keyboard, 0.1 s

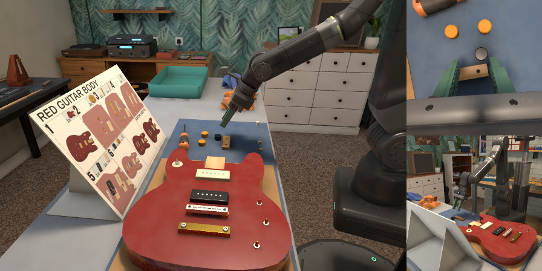R 73 377 824, -46 88 10, 22 1 98, 40. Camera 471, 0 47 88, 100 0 0

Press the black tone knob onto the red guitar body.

> a1 f9 w3
